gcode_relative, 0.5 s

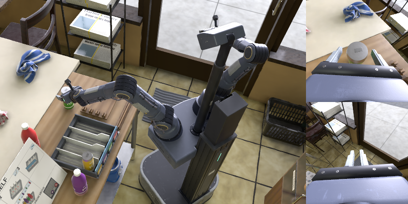R 416 -351 1079, 81 -13 -57, -16 -99 0, 16. L 512 532 939, 80 9 -60, 12 -99 0, 92. Base. Camera -653 895 2383, 47 -40 -79, -57 -82 8

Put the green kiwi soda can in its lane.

T2 G91 G1 X0.0 Y0.0 Z0.0 A-0.1 B0.1 C0.0 S47.6
